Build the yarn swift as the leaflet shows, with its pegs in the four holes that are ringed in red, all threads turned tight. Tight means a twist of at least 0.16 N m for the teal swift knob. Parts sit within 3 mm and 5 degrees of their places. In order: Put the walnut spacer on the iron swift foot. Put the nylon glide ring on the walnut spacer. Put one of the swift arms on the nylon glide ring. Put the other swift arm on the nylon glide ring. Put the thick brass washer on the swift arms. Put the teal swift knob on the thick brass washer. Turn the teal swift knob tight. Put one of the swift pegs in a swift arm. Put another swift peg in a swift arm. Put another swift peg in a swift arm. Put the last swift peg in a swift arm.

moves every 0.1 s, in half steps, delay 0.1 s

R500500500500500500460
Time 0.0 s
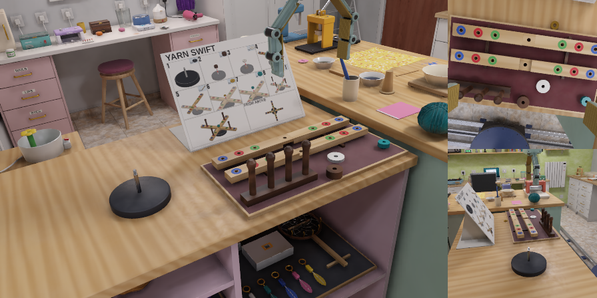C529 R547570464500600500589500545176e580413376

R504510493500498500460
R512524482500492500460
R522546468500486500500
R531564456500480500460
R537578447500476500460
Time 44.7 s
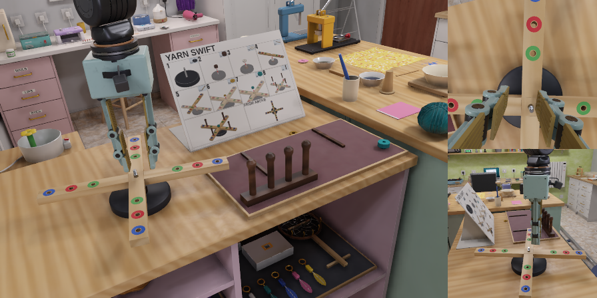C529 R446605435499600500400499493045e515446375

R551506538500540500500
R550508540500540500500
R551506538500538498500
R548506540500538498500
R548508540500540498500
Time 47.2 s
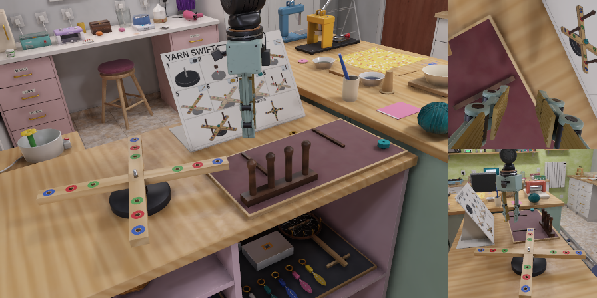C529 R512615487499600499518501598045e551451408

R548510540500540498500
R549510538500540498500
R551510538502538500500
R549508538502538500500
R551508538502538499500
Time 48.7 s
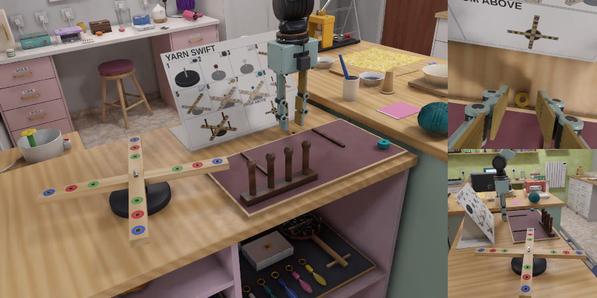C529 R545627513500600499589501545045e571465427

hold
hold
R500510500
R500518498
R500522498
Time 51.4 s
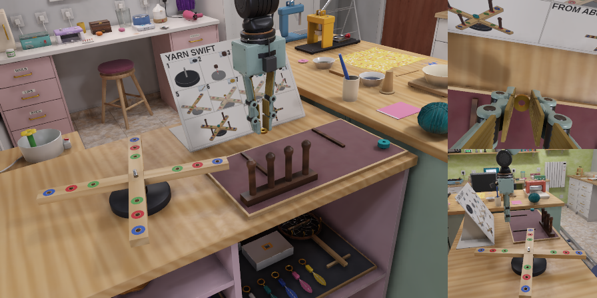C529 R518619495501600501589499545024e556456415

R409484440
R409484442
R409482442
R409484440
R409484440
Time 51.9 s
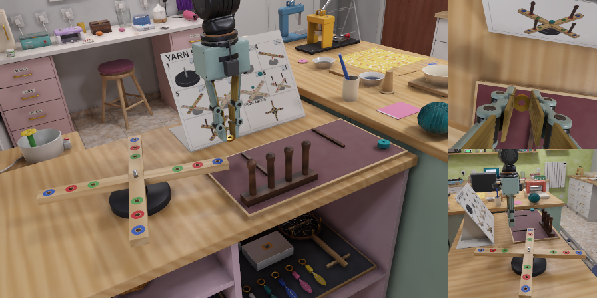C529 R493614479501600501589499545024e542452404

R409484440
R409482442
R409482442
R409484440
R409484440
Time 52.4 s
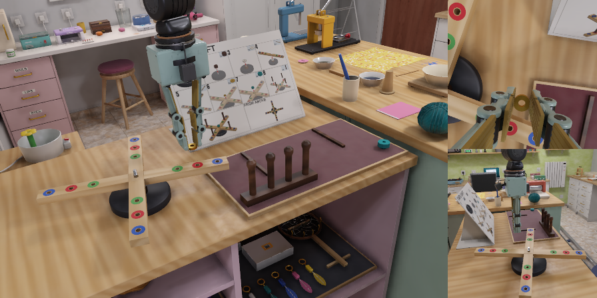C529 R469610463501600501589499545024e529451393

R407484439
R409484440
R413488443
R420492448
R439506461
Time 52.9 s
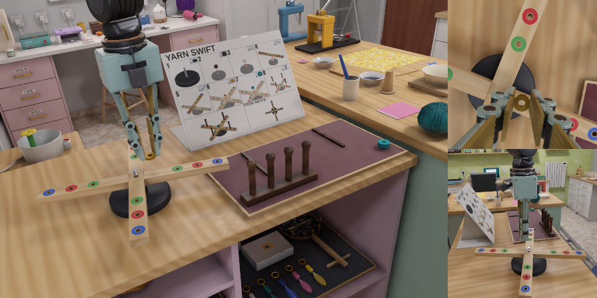C529 R445606447501600501589499545024e516452383

R463516475
R484516490
hold
hold
hold
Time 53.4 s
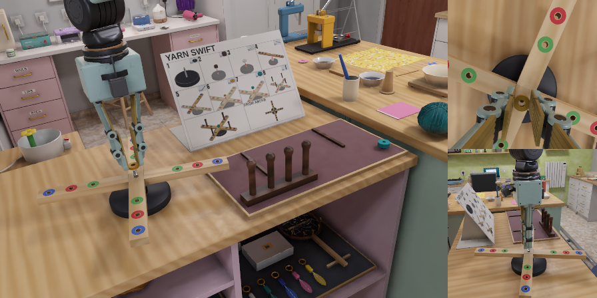C529 R438608442500600500589500545024e511455380

R500504500
R500510500
R500516500
R502518499
R502522499
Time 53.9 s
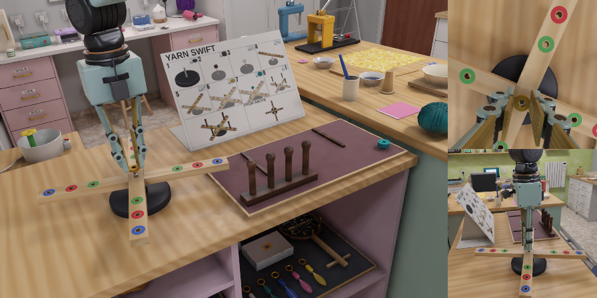C529 R438611442500600500589500545024e510456380

R500526500
R500520502
R500510500500500500518
hold
hold
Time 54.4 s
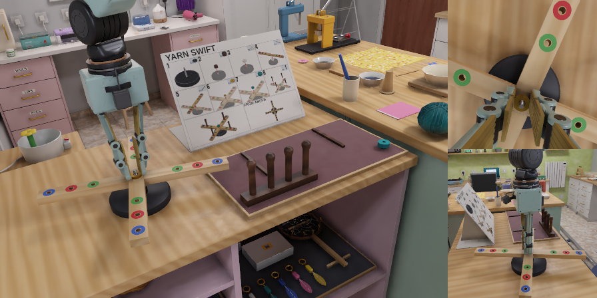C529 R439615442500600500589500545025e509458382

hold
hold
hold
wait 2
R500482500
R504462501500498500504
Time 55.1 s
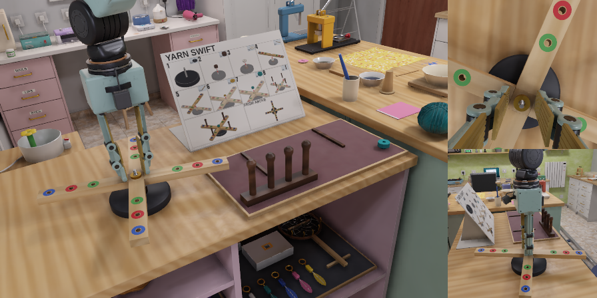C529 R439615442500600500589500545042e509458381

R519448505500494500500
R539454509500490500500
R568470516500482500500
R592488519498476500500
R604500522498472500500
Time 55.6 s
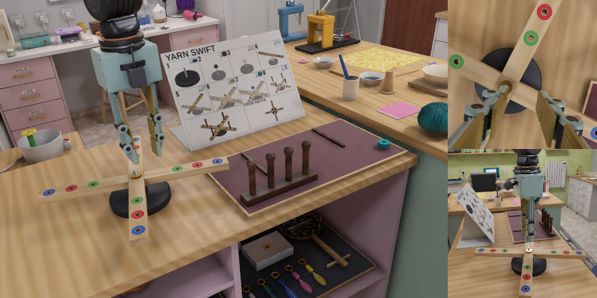C529 R449604445499600501584500555046e517449380

R608502523499470498500
R608500521500470498500
R608502523500470498500
R608500521499470498500
R608502523499472496500
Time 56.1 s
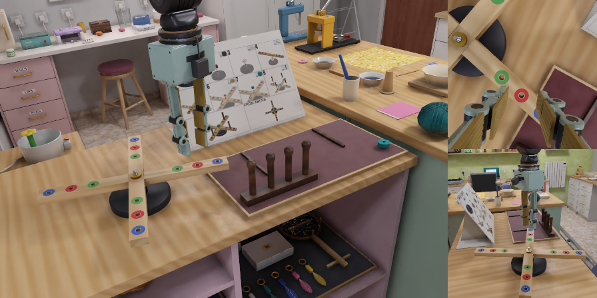C529 R478605451498600500566501575046e533440384

R608502523499472496500
R608502521501470496500
R608502523501470496500
R606502523501470496500
R606502523499472496500
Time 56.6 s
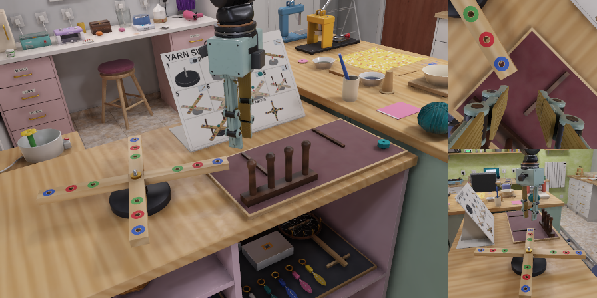C529 R506605457499600500543500590046e548434389

R608502521499472496500
R608500523500470498500
R608500523500470498500
R608502523501472496500
R606506523501472496500
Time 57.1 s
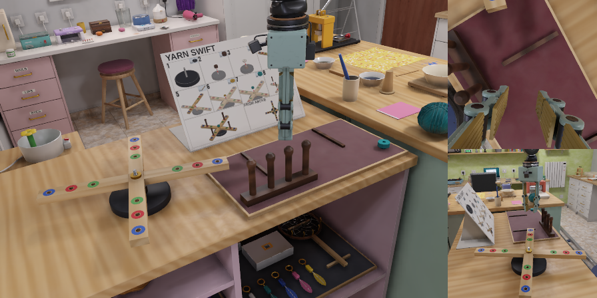C529 R535606462498600500516501599046e565430394

R608510523501470496500
R608514523501470496500
R606518523501472496500
R606518523501472496500
R606518523501472496500
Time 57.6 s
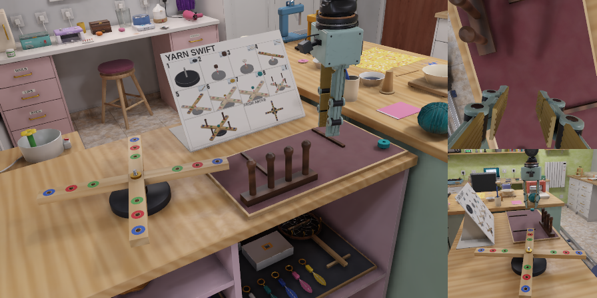C529 R563609468499600500489500599046e581430400

R606518523501472496500
R606518521500472498500
R606518523500472498500
R598524521501474496500
R580532517501478496500
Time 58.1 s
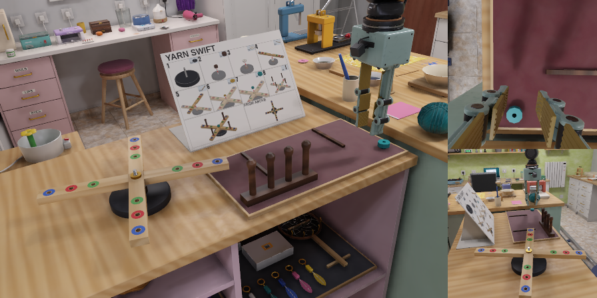C529 R591614474498600500463500593046e598433406

R551538512501486496500
R525534506501494496500
R506522501
hold
R498500501502500499500
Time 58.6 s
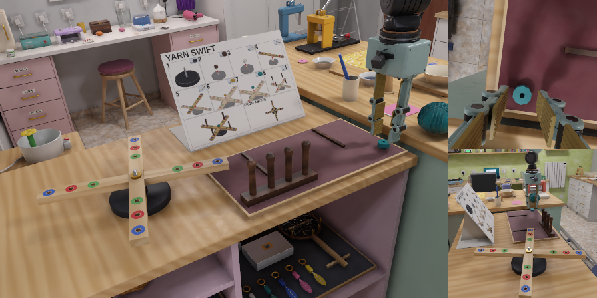C529 R601622476499600499455501589046e605438412

hold
R500500500
R500502500
R500512500
R500526500
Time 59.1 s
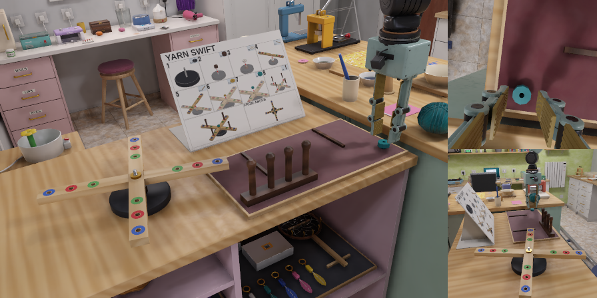C529 R601622476500600500455500589046e605438412

R500532498
R500530498
R500518498
hold
hold
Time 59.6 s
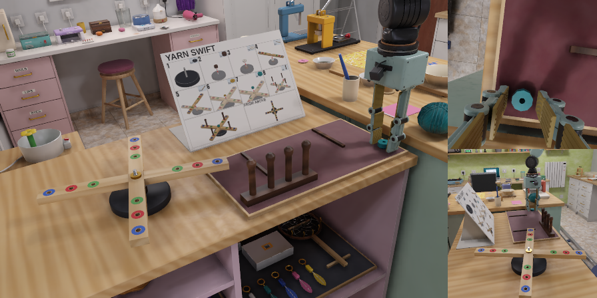C529 R601628476500600500455500589046e604442416

R500500500500498500480
hold
R500500500500500500500
hold
hold
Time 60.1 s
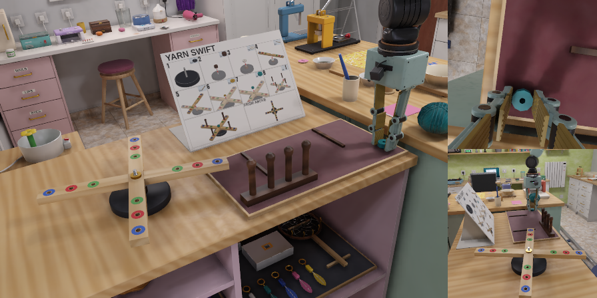C529 R601628476500600500454500589032e605442416

hold
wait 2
R490484498500498500500
R477468495500494500500
R447464488500484500500
R420476483500474500500
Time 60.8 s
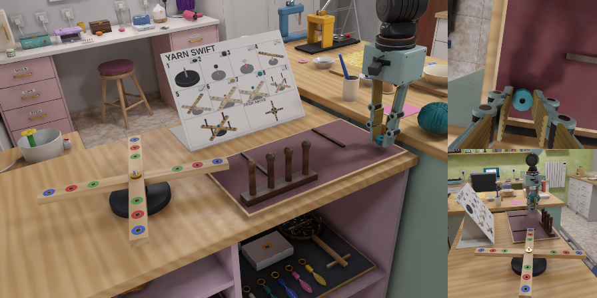C529 R598624475500600500452499587031e603440414

R400482479498470500500
R394484477498468500500
R394486477500468502500
R394488477500468502500
R395486475499468504500
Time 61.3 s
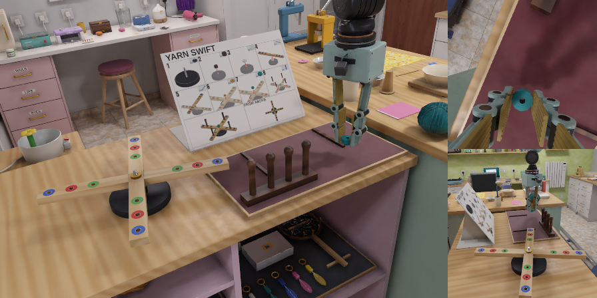C529 R571619469501600501429501570031e586436407

R392486477497468503500
R394486477497468503500
R392486477499468504500
R392488477499468504500
R392486477499468504500
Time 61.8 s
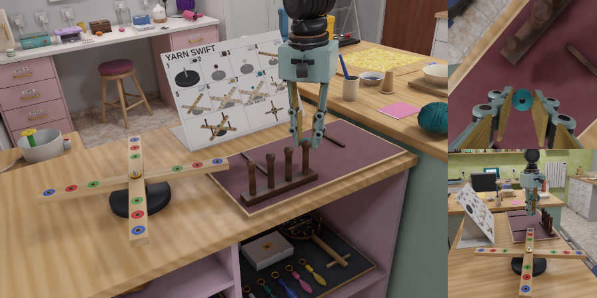C529 R543616463501600500411501546031e569434401

R394486477500468502500
R395486475500468502500
R392486477499468504500
R392488477499468504500
R394488477499468504500
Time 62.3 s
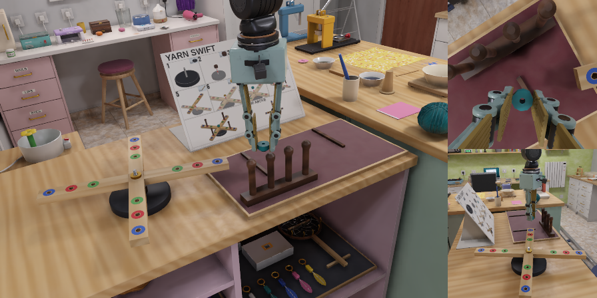C529 R515612457502600500402501518031e553435394

R394488477499470504500
R394488479499470504500
R394490477500468502500
R395490475500466502500
R393490475499468504500
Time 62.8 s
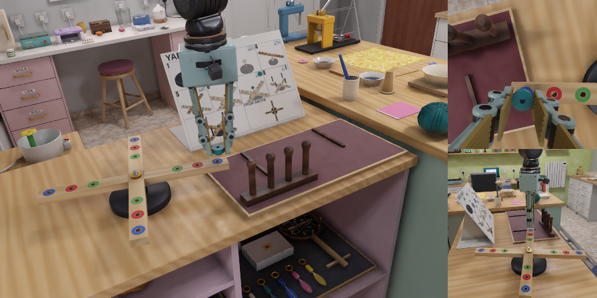C529 R487609451502600500401502489031e538438387

R392488477499468504500
R392490479499468504500
R394490477499468504500
R394490477501468504500
R399494476501470504500
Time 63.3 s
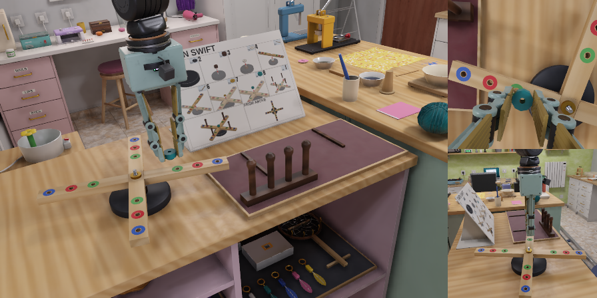C529 R458606444501600499409501460031e523445382

R406500480500472502500
R431508486500480502500
R459518492499488504500
R482514496501494504500
R496506499
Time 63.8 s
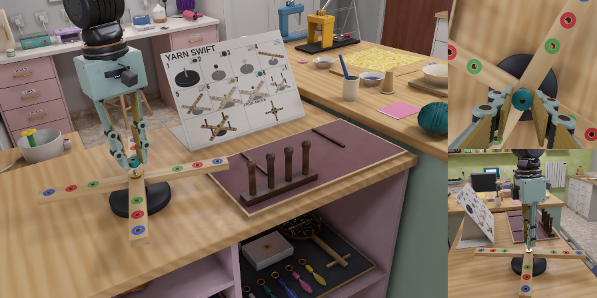C529 R440607440501600500418501443031e511453379

hold
hold
R501506504
R501512506
R499516504
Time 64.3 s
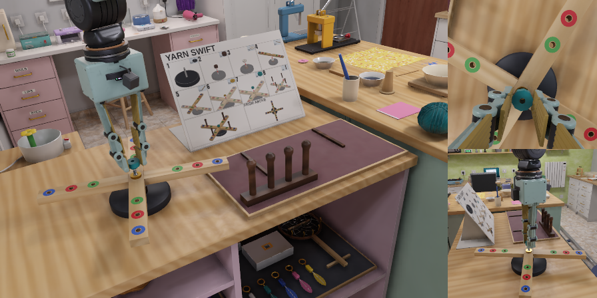C529 R439608441500600500418500443031e511453379

R500516502
R500514500
R500512500
R500506500
hold
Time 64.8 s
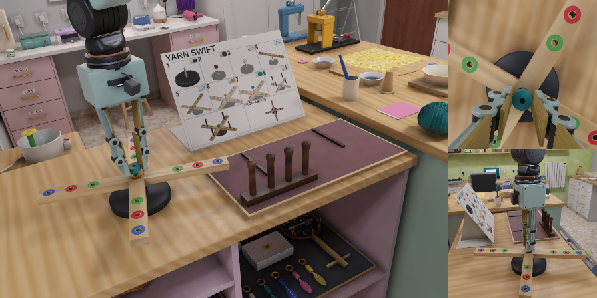C529 R439611441500600500418500443031e510455380

hold
R500506500500534500500
R500506500500570500500
R500506500500584500500
R500506500500584500500
R500506500500586500500
